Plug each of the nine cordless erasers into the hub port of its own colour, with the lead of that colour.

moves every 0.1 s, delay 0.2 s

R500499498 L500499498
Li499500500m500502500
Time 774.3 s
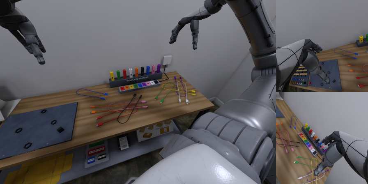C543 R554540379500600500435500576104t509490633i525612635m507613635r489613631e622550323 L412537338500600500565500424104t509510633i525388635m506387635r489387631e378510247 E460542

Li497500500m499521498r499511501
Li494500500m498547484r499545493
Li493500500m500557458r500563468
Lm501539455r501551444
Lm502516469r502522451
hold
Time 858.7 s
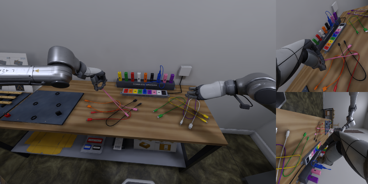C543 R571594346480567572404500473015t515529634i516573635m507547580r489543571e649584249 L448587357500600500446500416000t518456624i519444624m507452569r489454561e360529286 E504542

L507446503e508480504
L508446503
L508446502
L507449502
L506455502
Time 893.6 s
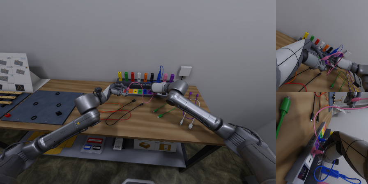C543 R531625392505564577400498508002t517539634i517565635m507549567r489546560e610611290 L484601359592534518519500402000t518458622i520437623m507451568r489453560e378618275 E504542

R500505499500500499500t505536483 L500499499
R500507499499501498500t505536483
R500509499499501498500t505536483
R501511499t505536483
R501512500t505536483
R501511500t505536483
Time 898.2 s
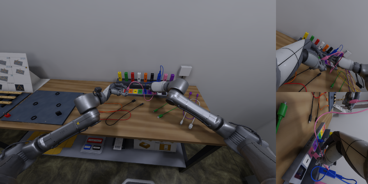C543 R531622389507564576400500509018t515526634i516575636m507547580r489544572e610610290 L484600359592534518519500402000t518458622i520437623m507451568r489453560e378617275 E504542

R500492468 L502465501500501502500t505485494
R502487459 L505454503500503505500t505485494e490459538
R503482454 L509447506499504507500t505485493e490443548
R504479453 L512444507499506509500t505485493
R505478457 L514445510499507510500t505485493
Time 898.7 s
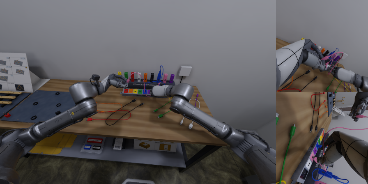C543 R531617372507564576400500509018t515527634i516575636m507547580r489544572e616613282 L486581360591539514516500401000t518458622i520437623m507451568r489453560e375601290 E504542

R504480465e510497491 L516447512499507511500t505485493
R504484473e507498494 L519448515499507511500t505485493
R502488480 L523450517500507512500t505485493
R502492487 L525452519500507512500t505485494
R501495493 L528455521501508511500t505485494
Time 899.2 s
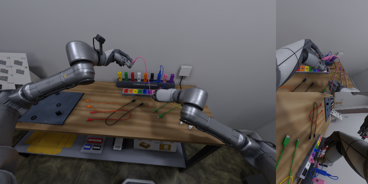C543 R533608355507564576400500509018t515527634i516575636m507547580r489544572e621612277 L494555367583556503503500400000t518458622i520437623m507451568r489453560e379568311 E504542

L530457522501507510500t505485493
L533460524501507510500t506485493
L533465524501506509500t506485493
L530471522502504508500t506485493
L525477519502503506500t501489496i501511495
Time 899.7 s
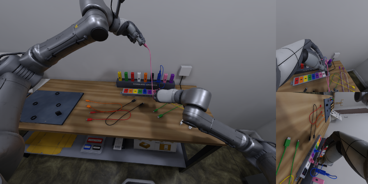C543 R533607354507564576400500510018t515527634i516575636m507547580r489544572e621611276 L509535379571570492490500401000t519453620i521442621m507451568r489453560e399545326 E504542

L521482516501502504500t499504502i498497503m500502509r500503508
L513490510501501502500t500501502i499500503m499502513r500504511
Li500502501
Li500505500
L498499498500500500500t501494498i501506497m500499500r500499500
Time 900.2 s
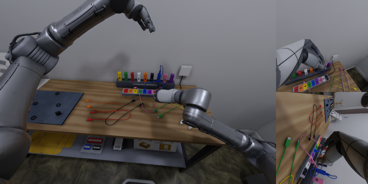C543 R533607354507564576400500509018t515527634i516575636m507547580r489544572e621611276 L518528385565575491486500401000t519455623i519441624m506454580r489457571e411536331 E504542

Lt501494498m500500496r500500497
L500499499t501496498i501503498r500500497
Lt500496499m500500496r500500497
Lt501497499r500499497
Lm500499498
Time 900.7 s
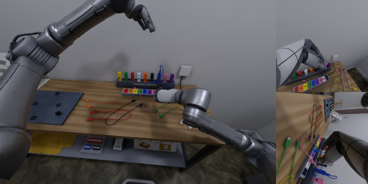C543 R533607354507564576400500509018t515527634i516575636m507547580r489544572e621611276 L518528385565575490486500401000t519454622i520442624m507454576r489457568e411536331 E504542

Li500503499
R507498498t500504499i500497499 L499505496t500499499i500501499
R520496496500498500500t501510498i501490498m500500498r500500498 L499517491501501502500t499504499i499497499m500500502r500500502
R536494494500496500500t500503499i500497499m499500500r500500499 L498532486501503504500t498510500i499492500r500501505
R549492493499495500500t500509498i501491498m500500498r500500498 L498543481501504505500t498511500i499490500m500500502r500501505
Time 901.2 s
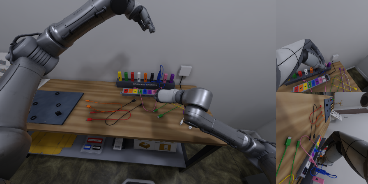C543 R538606353506564576400500508009t516533633i517569634m507547579r489544571e625609274 L518533383564576491485501401000t518457622i519440623m507453575r489456567e410538330 E504542

R556491492499494500500t499495501i499504501m500500501r500500501 L497549479501505506500m500500502
R557490492499493500500e546443454 L496551479501506507500m500500502
R558491492499492500500e540436453 L496551479501506508500m500500502
R558491492499492500500 L497551480502506509500m500500502
R558490492499493500500 L497551480502507509500m500500502e494519497
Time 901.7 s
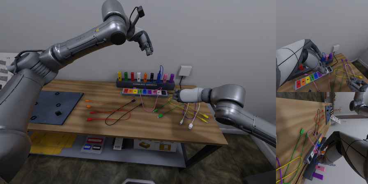C543 R566602349496565576400500495015t515529634i516572635m507548580r489544571e648583252 L516559374553584487476500403008t517466622i518431624m507453578r489457571e404550329 E504542

R558490493499493499500e513438468 L497551480502508510500e495518497
R558490493499493499500e506462473 L497552480503508510500m500500501e498518498
R556490492499492500500e502486479 L498552481504509511500
R556490492498492500500 L498552481505509512500
R556491491498492500500 L498552481505510512500
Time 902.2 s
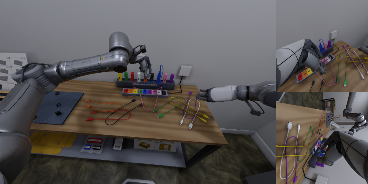C543 R593597347488565575401501484015t515528634i516572635m507548580r489544571e655557234 L515583365537592486464501407008t517466622i518431624m507453580r489457571e401560328 E504542

R551493491498494500500 L498552482506510513500
R543494492499495500500e500507497 L498552483507511513500
R532495494499496500500 L499551484508511513500
R523497496 L499550486508511513500t500499500e511516501
R514499497498499499500 L499543489507510512500e510515500
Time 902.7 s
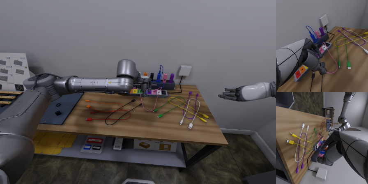C543 R617592344480566573403500474015t515528634i516572635m507548580r489544571e655559230 L513609357514599493447501415008t517466622i518431624m507453580r489457571e404570327 E504542

R506500497499499499500 L500535493506507508500e508515499
L499524496503504505500
L499511498
hold
hold
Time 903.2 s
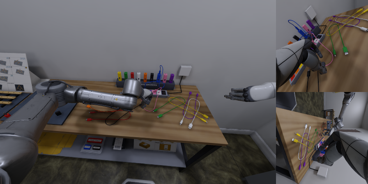C543 R621594343479567572404500472015t515528634i516572635m507548580r489544571e655560230 L513626354500600500438500421008t517466622i518431624m507453580r489457571e407576327 E504542

hold
hold
hold
R497498499 L498499500
L497499500
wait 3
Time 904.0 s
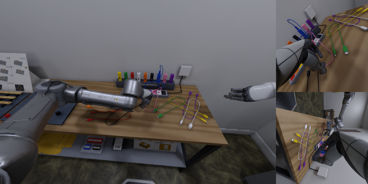C543 R620593343480567572404500472015t515528634i516572635m507548580r489544571e655560230 L512626354500600500438500421008t517466622i518431624m507453580r489457571e407576327 E504542

L501512499501500500500
L502524499
L501529499
L499524499
L499517499
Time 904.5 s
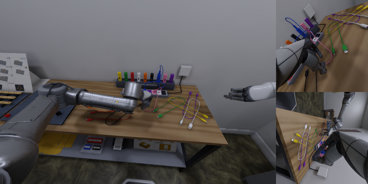C543 R620593343479567572404500472015t515528634i516572635m507548580r489544571e655560230 L513634354500600500438500421008t517466622i518431624m507453580r489457571e408582326 E504542

L499511499
L499506499
L499503499
Li500501501
Li499499501
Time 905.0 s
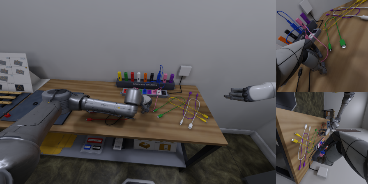C543 R620593343479567572404500472015t515528634i516572635m507548580r489544571e655560230 L513640354500600501438500421007t517466622i518431623m507453580r489457571e408586324 E504542

Lt501496499i500502499m500500499r500500499
Lt501495499i500503499m500500496r500500497
hold
Li500503500m500500497r500500497
Lt500498500i500503500m500500497r500500497
Lt500498500m500500497r500500497
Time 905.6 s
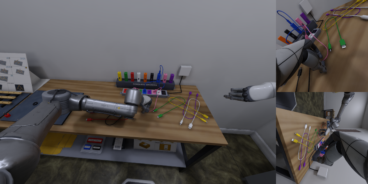C543 R620593343479567572404500472015t515528634i516572635m507548580r489544571e655560230 L513640354500600500438500421001t518461621i519434622m507453576r489457568e408586324 E504542

Lt500498500i500502500m500500497r500499497
Lt500498500i500502500m500500497r500499497
Lm500500497
L499499499t500498499i500502500m500499498r500499498
L499497499r500498499
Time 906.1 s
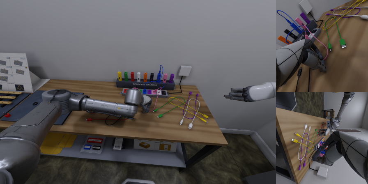C543 R620593343479567572404500472015t515528634i516572635m507548580r489544571e655560230 L513640354500600500438500421000t518458621i519438622m507453571r489456563e408586324 E504542

L499495499t500498500
L499492499t500499500i500501500
L499489499t499504502i499497502m500500503r500501503
L499491499t500501502i500500502m500501510r500503510
Lt500498501i500502501
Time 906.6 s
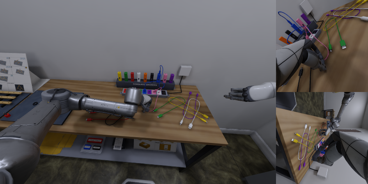C543 R620593343479567572404500472015t515528634i516572635m507548580r489544571e655560230 L513637354500600500438500421000t518457621i519438622m507452571r489454563e408585325 E504542

Lt501496500i501504500
Lt499505500i499498500r500500501
L499501499t499510500i499493500
L499503500
L499505500
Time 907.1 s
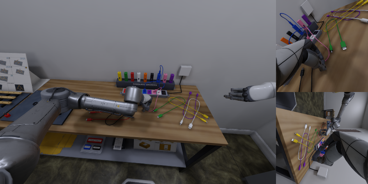C543 R620593343479567572404500472015t515528634i516572635m507548580r489544571e655560230 L513636354500600500438500421000t518461622i519437624m507453580r489457571e408584325 E504542

L499506499
L499505498
L499504499
L499503499
L499502499
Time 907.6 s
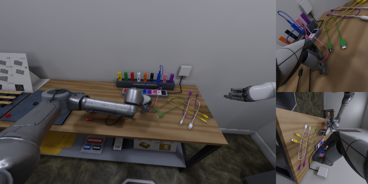C543 R620593343479567572404500472015t515528634i516572635m507548580r489544571e655560230 L513639354500600500438500421007t517466622i518433623m507453580r489457571e408586324 E504542

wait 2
Lt500498500i500501501
Lt501496500i500504501
Lt501496500
Lt501496500i501504500
Lt501496500i501504500
Lt500496500i500504500
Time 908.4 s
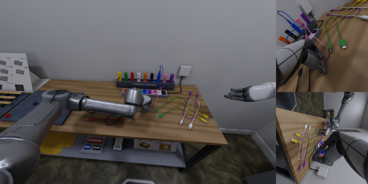C543 R620593343479567572404500472015t515528634i516572635m507548580r489544571e655560230 L513639355500600501438501421001t518462622i519436623m507453580r489457571e408586324 E504542

L499500499t501496500i500503501
Lt501496500i500503501
L499501499t500496500i500504501
Lt500496500i500504500
Lt501495500i501505500
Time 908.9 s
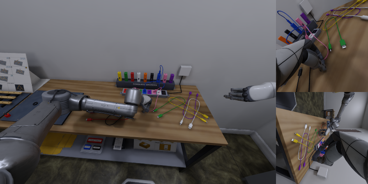C543 R620593343479567572404500472015t515528634i516572635m507548580r489544571e655560230 L513639355500600500438500421000t519456622i519441623m507453580r489457571e408586324 E504542

L498501498t501494500
Lt500498499i500501499
Lt501494497i501505497r500500499
Lt501492496i501508496m500500497r500500497
Lt501492497i501508497r500500497
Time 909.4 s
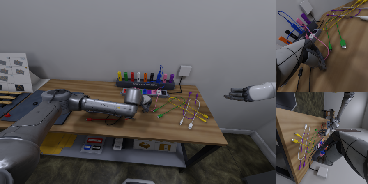C543 R620593343479567572404500472015t515528634i516572635m507548580r489544571e655560230 L513639355500600501438500421000t519455623i520441624m507453580r489457571e408586324 E504542

Lt501492497m500500496r500500497
Lt501492497m500500497r500500497
Lt501492497m500500497r500500497
Lt501492497m500500497r500499497
Lt501492497m500500497r500499497
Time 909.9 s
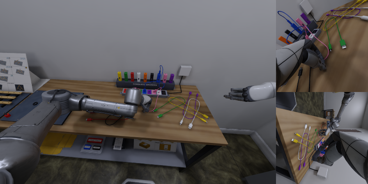C543 R620593343479567572404500472015t515528634i516572635m507548580r489544571e655560230 L513639355500600501438500421000t519455623i519442624m507453575r489457567e408586324 E504542

Lt501492497m500500497
Lt501492497m500499497r500499498
L499499499t501492497
L499498499t501492497r500499499
L499496499t501492497
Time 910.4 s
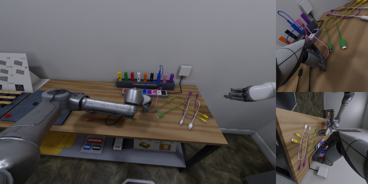C543 R620593343479567572404500472015t515528634i516572635m507548580r489544571e655560230 L513639354500600500438500421000t519455623i519442624m507452570r489455562e408586324 E504542

L499492499t501492497
L499487499
L499480499
L500470501
L502457502
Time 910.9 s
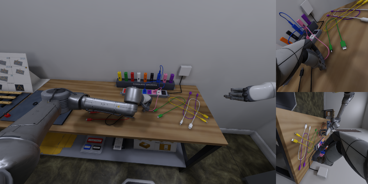C543 R620593343479567572404500472015t515528634i516572635m507548580r489544571e655560230 L513636354500600500438500421000t519455624i519442625m507452570r489454562e408583325 E504542

L503447503e504463512
L504442504e504458512
L505441505e507458511
L505442506e508460509
L506443506e508460507
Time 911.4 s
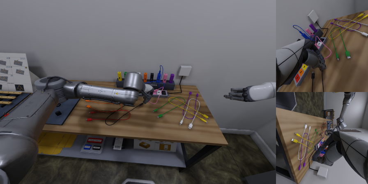C543 R620593343479567572404500472015t515528634i516572635m507548580r489544571e655560230 L514612356500600501438500421000t519455624i519442625m507452570r489454562e409566330 E504542

L506443507e511462506
L507443507e511463505
L507443507
L507443508
L507443508
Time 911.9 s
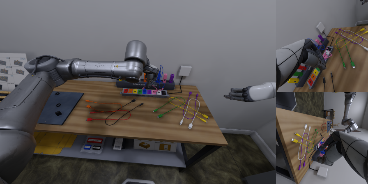C543 R620594343479567572404500472015t515528634i516572635m507548580r489544571e655560230 L518584360500600500438500421000t519455624i519442625m507452570r489454562e414547333 E504542

L507444508
L507448507
L506454506
L505460505
L504465505
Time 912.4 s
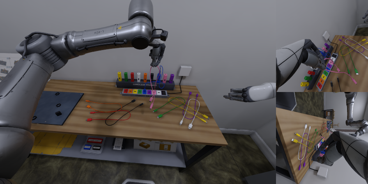C543 R620594343479567572404500472015t515528634i516572635m507548580r489544571e655560230 L522556364500600500438500421000t519455624i519442625m507452570r489454562e421530333 E504542

L504470504
L503474504e511484497
L502478503e509486497
L501481502
L501486501
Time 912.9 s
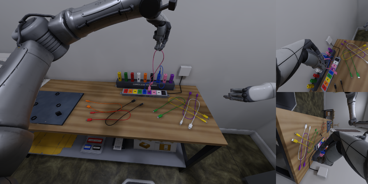C543 R620594343480567572404500472015t515528634i516572635m507548580r489544571e655560230 L525540367500600500438500421000t519455624i519442625m507452570r489454562e427521331 E504542

L500491500
hold
L499498499
hold
hold
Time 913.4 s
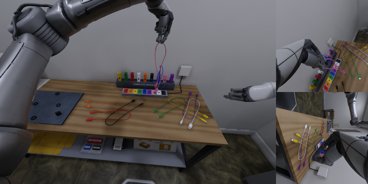C543 R620594343479567572404500472015t515528634i516572635m507548580r489544571e655560230 L525535368500600500438500421000t519455624i519442625m507452570r489454562e428519331 E504542

hold
hold
hold
hold
hold
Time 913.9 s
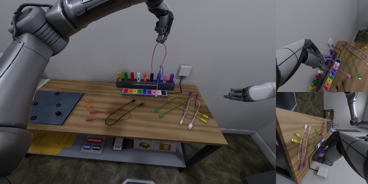C543 R620594343479567572404500472015t515528634i516572635m507548580r489544571e655560230 L525535368500600500438500421000t519455624i519442625m507452570r489454562e428519331 E504542

hold
hold
hold
hold
hold
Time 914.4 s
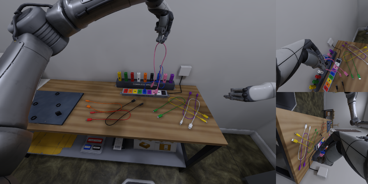C543 R620594343479567572404500472015t515528634i516572635m507548580r489544571e655560230 L525535368500600500438500421000t519455624i519442625m507452570r489454562e428519331 E504542

hold
hold
hold
hold
hold
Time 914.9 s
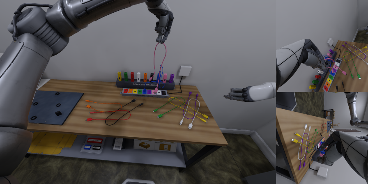C543 R620594343479567572404500472015t515528634i516572635m507548580r489544571e655560230 L525535368500600500438500421000t519455624i519442625m507452570r489454562e428519331 E504542

hold
hold
hold
hold
hold
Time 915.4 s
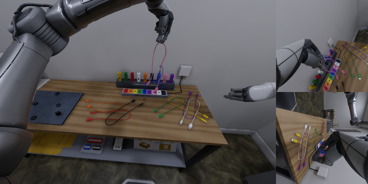C543 R620594343479567572404500472015t515528634i516572635m507548580r489544571e655560230 L525535368500600500438500421000t519455624i519442625m507452570r489454562e428519331 E504542

hold
hold
hold
hold
hold
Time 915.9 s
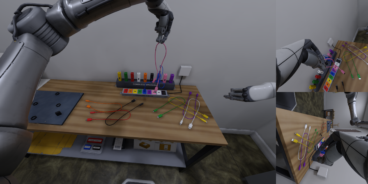C543 R620594343479567572404500472015t515528634i516572635m507548580r489544571e655560230 L525535368500600500438500421000t519455624i519442625m507452570r489454562e428519331 E504542

hold
hold
hold
hold
hold
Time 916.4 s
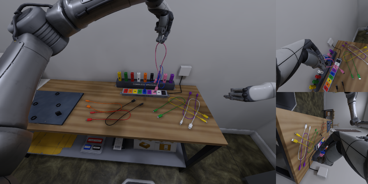C543 R620594343479567572404500472015t515528634i516572635m507548580r489544571e655560230 L525535368500600500438500421000t519455624i519442625m507452570r489454562e428519331 E504542

hold
hold
hold
hold
hold
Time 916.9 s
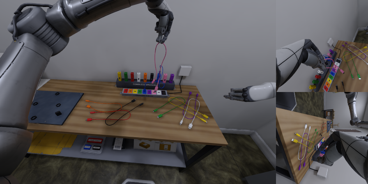C543 R620594343479567572404500472015t515528634i516572635m507548580r489544571e655560230 L525535368500600500438500421000t519455624i519442625m507452570r489454562e428519331 E504542

hold
hold
hold
hold
hold
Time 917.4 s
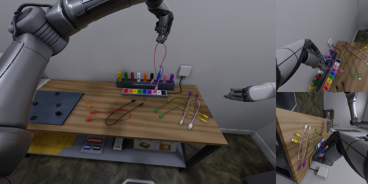C543 R620594343479567572404500472015t515528634i516572635m507548580r489544571e655560230 L525535368500600500438500421000t519455624i519442625m507452570r489454562e428519331 E504542

hold
hold
hold
hold
hold
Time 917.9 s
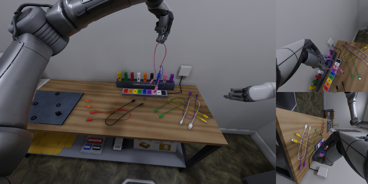C543 R620594343479567572404500472015t515528634i516572635m507548580r489544571e655560230 L525535368500600500438500421000t519455624i519442625m507452570r489454562e428519331 E504542

hold
hold
hold
R485497499499501500500t500498500i500502500
R471496499499502500500i500503500
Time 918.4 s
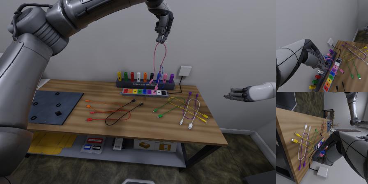C543 R620594343479567572404500472015t515528634i516572635m507548580r489544571e655560230 L525535368500600500438500421000t519455624i519442625m507452570r489454562e428519331 E504542

R456494500498503501500i500502500e501490504 L498499498
R448494500497504502500e500486509
R443493501497505502500
R442494501497506502500
R443494502496507502500
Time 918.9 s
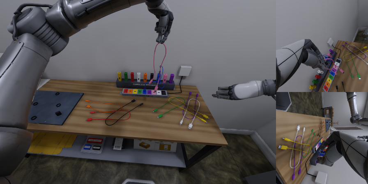C543 R599592344483570570402497479018t515527634i516574635m507548580r489544571e655553233 L525535368500600500438500421000t519455624i519442625m507452570r489454562e428519331 E504542

R443494503496507502500
R442494504495507503500
R441494504495508503500
R441495506495509503500
R442495507494510503500
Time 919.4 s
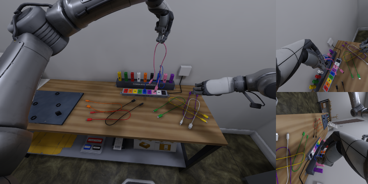C543 R571590345489575565401493492018t515527634i516574635m507548580r489544571e653554247 L526535368500600500438500421000t519455624i519442625m507452570r489454562e428519331 E504542

R442495509494511504500
R442496512493512504500
R443497515492513504500
R446498518491514504500
R456500518493512504500
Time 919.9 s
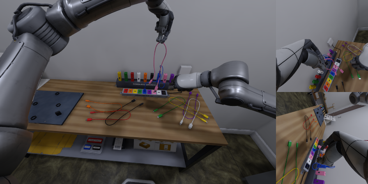C543 R543588351497583556402488513018t515527634i516574635m507548580r489544571e640573278 L526535368500600500438500421000t519455624i519442625m507452570r489454562e428518331 E504542

R468502518494510503500
R481503516497506502500
R488503515499503501500
R493504513
R496503511
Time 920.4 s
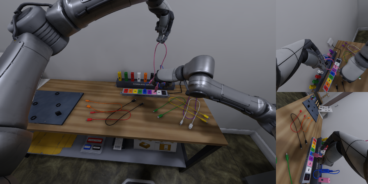C543 R528590360501588548405485529018t515527634i516574635m507548580r489544571e626580295 L526535367500600500438500421000t519455624i519442625m507452570r489454562e429518331 E504542

R498501506
hold
hold
hold
hold
R500503502
